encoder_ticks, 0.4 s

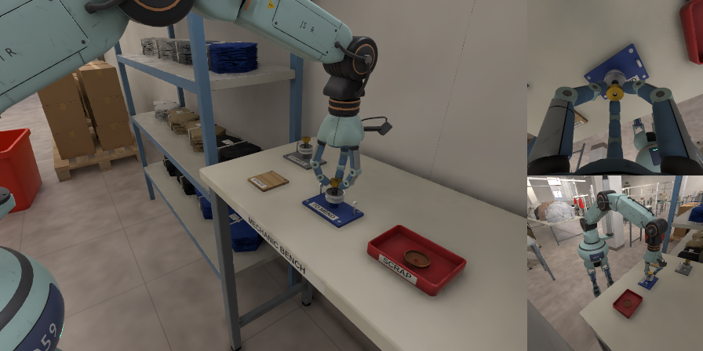R joints -18 51 58 -2 65 147, 610 201 79, -1 1 -100, -62 -79 0, 26, tips 0 -22 147, 18 11 147, -19 10 147. Torso joints 286. Base. Camera 370 -346 390, 13 88 -46, 99 -16 -3
1846,2623,2703,2027,2792,3716,26,0,-22,147,18,11,147,-19,10,147,286,0,0,2048

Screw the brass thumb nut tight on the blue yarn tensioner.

1846,2625,2700,2027,2795,3135,35,0,-26,146,22,14,146,-23,13,146,286,0,0,2048
